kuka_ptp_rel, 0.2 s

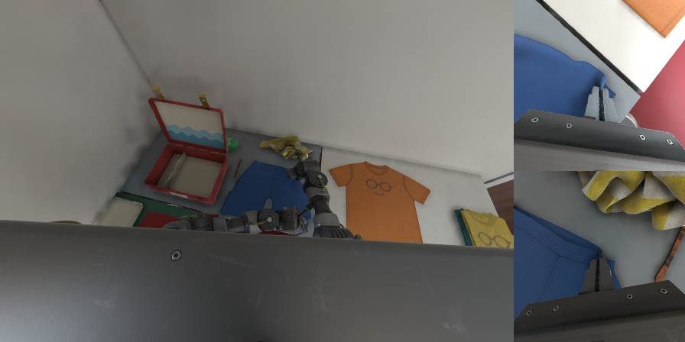R joints 12 -6 -1 70 -9 -59 -16, 562 -153 18, 39 19 -90, 44 -90 0, 3. L joints 17 -6 -77 69 -12 -44 23, 307 -203 18, 20 -53 -83, -94 -35 0, 4. Torso joints 910. Base. Head 3 61. Camera 114 4 828, 48 3 -87, 5 -100 0

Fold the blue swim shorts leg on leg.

R: GRIP(1.8)
L: PTP_REL {A1 3.39, A2 0.37, A3 -5.33, A4 -0.10, A5 -0.72, A6 1.04, A7 6.97}
L: GRIP(5.8)
